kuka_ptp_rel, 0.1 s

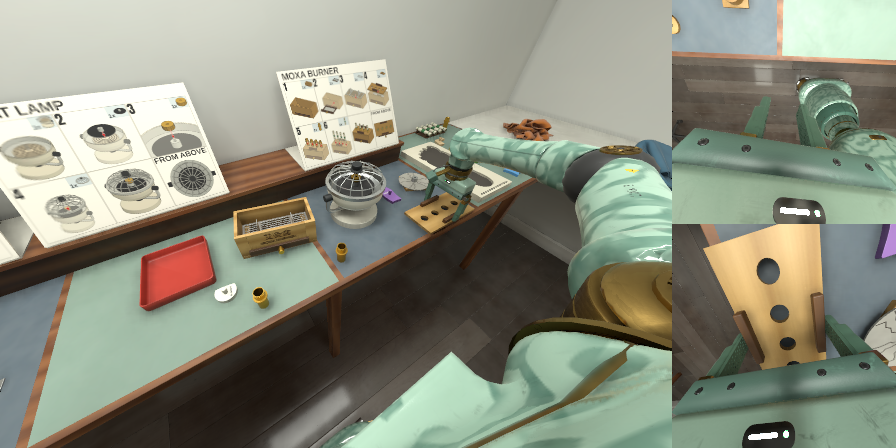R joints 87 74 -93 61 120 -88 -78, 460 -626 32, 0 0 -100, 100 0 0, 103. L joints 1 118 19 122 147 -100 56, 385 365 259, 0 2 -100, -20 -98 -2, 38. Torso joints 268. Base. Head -32 45. Camera 165 -43 505, 61 -37 -70, -52 -85 0

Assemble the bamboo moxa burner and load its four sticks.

R: PTP_REL {A1 1.68, A2 1.52, A3 0.58, A4 4.13, A5 -0.09, A6 -2.72, A7 4.13}
R: GRIP(93.3)
L: PTP_REL {A1 -0.12, A2 0.06, A3 0.06, A4 -0.05, A5 -0.01, A6 0.06, A7 -0.03}
